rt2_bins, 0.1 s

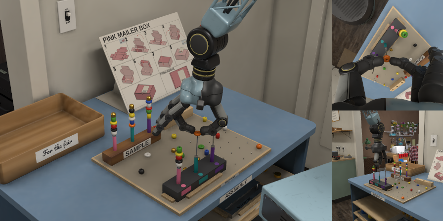R 562 147 182, 3 5 -100, 60 80 6, 12, tips 0 -21 158, 30 110 168, 0 14 160, -30 110 168. Camera -453 796 919, 77 -42 -49, -47 -88 1

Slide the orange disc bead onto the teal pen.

0 128 128 121 128 128 128 255 128 128 128 128 128 128 128 128 128 128 128 128
